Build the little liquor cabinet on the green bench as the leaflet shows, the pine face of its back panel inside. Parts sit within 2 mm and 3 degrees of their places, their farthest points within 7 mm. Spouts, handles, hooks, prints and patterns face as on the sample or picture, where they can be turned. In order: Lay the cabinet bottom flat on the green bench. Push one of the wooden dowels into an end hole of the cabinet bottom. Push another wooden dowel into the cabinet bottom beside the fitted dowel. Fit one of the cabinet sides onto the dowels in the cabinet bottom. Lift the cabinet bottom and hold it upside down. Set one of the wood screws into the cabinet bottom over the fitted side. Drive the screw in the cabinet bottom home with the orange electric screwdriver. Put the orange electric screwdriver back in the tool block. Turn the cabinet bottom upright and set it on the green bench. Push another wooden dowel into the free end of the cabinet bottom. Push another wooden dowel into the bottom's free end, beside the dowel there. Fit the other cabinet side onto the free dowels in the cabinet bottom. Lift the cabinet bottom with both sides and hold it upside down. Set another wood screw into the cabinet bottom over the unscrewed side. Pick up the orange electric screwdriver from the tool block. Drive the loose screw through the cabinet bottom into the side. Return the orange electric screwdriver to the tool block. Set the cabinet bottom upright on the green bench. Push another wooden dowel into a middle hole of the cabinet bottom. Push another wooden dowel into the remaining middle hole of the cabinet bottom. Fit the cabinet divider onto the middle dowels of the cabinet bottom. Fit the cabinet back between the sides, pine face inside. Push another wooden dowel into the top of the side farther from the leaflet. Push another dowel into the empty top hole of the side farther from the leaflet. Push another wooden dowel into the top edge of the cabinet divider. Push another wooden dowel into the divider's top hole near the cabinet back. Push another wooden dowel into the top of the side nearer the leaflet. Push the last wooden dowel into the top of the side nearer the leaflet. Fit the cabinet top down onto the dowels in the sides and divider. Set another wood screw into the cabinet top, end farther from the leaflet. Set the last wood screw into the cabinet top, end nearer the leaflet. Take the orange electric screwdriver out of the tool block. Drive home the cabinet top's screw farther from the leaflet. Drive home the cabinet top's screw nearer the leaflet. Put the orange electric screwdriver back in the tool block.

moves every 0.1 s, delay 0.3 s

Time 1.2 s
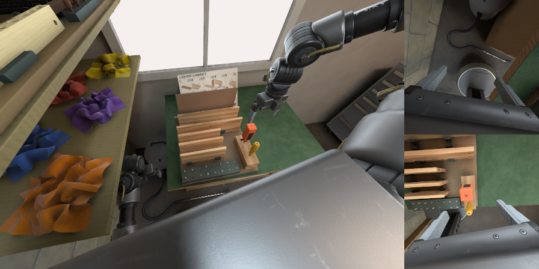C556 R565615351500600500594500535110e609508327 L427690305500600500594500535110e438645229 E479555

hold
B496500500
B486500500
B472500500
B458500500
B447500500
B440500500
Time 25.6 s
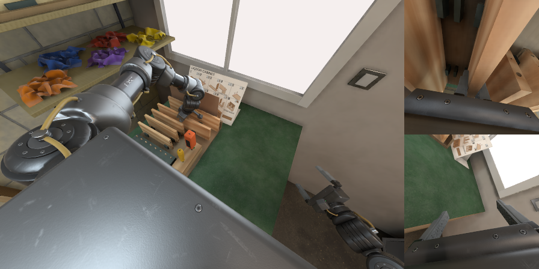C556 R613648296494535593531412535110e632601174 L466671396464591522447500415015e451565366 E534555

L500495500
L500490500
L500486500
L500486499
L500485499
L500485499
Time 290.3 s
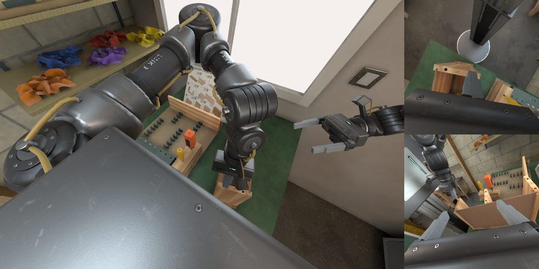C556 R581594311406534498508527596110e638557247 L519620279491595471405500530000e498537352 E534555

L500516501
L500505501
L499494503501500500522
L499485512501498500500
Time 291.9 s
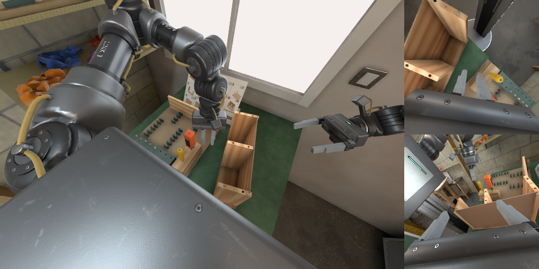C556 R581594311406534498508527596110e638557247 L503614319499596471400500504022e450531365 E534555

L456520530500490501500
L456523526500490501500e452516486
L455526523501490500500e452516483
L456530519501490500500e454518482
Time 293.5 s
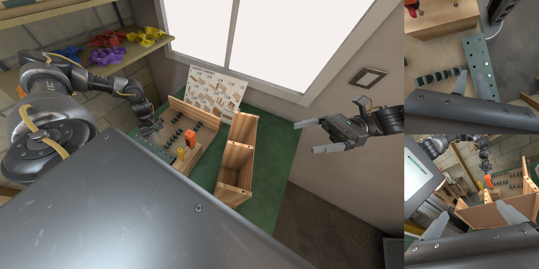C556 R581594311406534498508527596110e638557247 L437664347515595474414500448022e385558343 E534555

hold
hold
L500500500
hold
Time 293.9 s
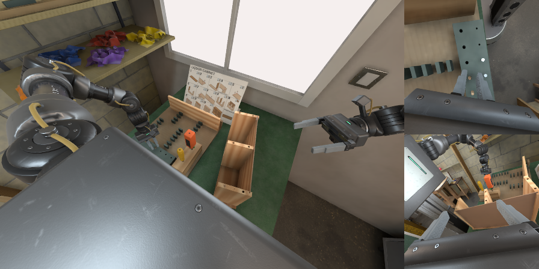C556 R581594311406534498508527596110e638557247 L431674346518595474418499442022e384561342 E534555

L499503501
L497508504501500500500
L497511505
L497512504
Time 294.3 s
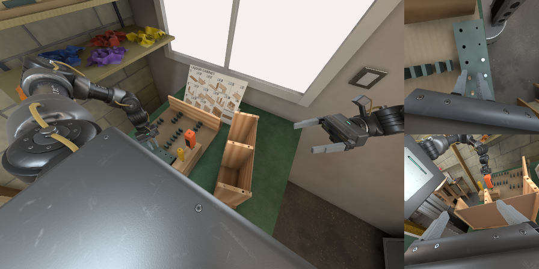C556 R581594311406534498508527596110e638557247 L431674346518595474418500442022e384561342 E534555

L499509502
hold
L501501500
hold
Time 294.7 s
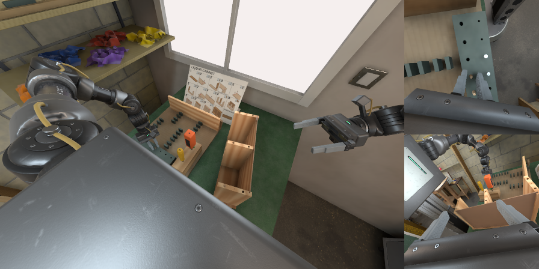C556 R581594311406534498508527596110e638557247 L430678347518595475418500442022e386563343 E534555

L500500500500500500478
hold
hold
hold
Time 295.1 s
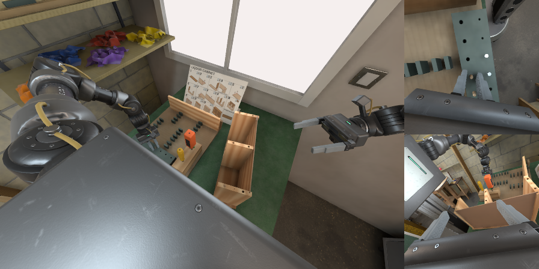C556 R581594311406534498508527596110e638557247 L430679348518595475418500442022e387563344 E534555

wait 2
L500496500
L500489500
L501482499
L501477499
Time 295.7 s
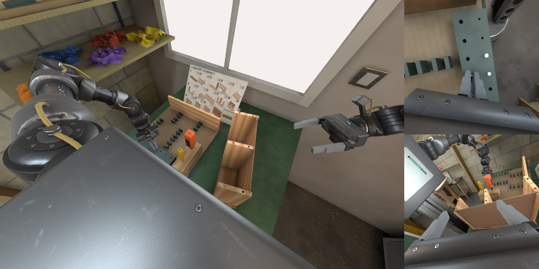C556 R581594311406534498508527596110e638557247 L430679348518595475418500442006e387563343 E534555

L505471500500500499500
L512465501500501498500
L520459502499503498500
L527455503499504498500
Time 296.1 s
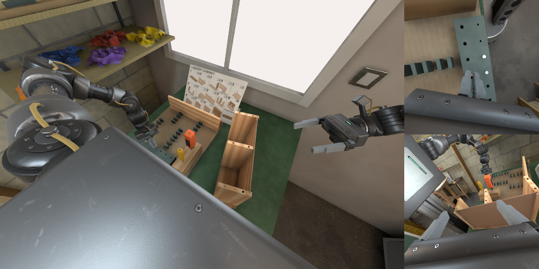C556 R581594311406534498508527596110e638557247 L430673348518595475418500442006e383560341 E534555

L533453504499504497500
L535454503499504497500
L536455500499504498500
L537455498499504498500
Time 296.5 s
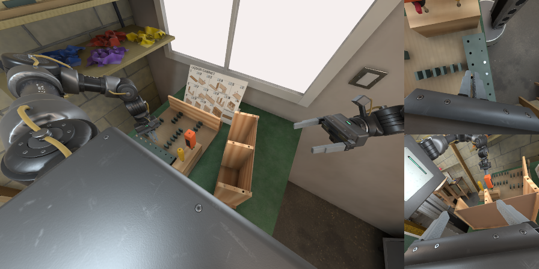C556 R581594311406534498508527596110e638557247 L437657348520595475417502445006e381556339 E534555

L538457497499504498500
L539457494498504498500e521485518
L539458491498504498500e523482518
L539458489499504499500
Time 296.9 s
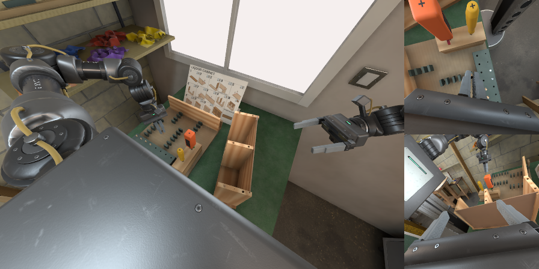C556 R581594311406534498508527596110e638557247 L452638349521594473414505449006e385553343 E534555

L539460487499504499500
L539462484499504499500
L540463481499505499500
L539465478499505499500
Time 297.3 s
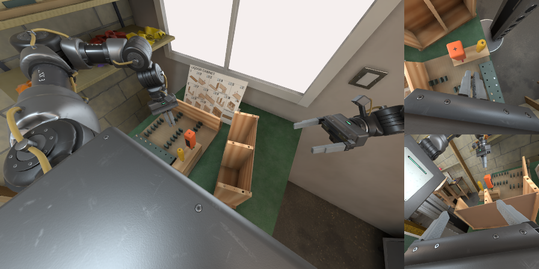C556 R581594311406534498508527596110e638557247 L467621346522593471411506454006e394546350 E534555

L539467475499504499500e535477513
L539469472499504499500e539476511
L539472469499505500500e543476511
L539476466499505500500e546478509
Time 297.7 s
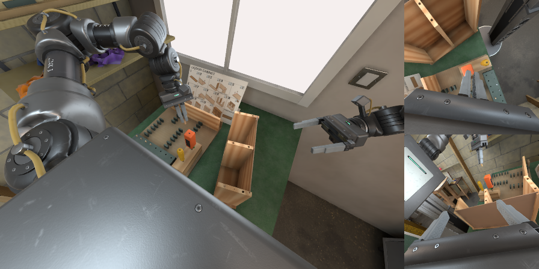C556 R581594311406534498508527596110e638557247 L484605338521593469409507460006e408539357 E534555

L538479463500505500500
L538483461500505500500
L537489459500505500500
L535495457500505501500
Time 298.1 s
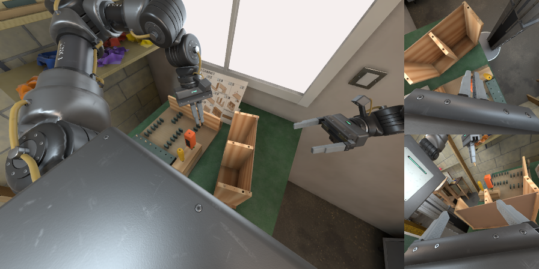C556 R581594311406534498508527596110e638557247 L499594326519592467406507466006e425528362 E534555

L533501455500506501500e561489495
L531507454500506501500
L528514454501505501500
L525521454501505501500
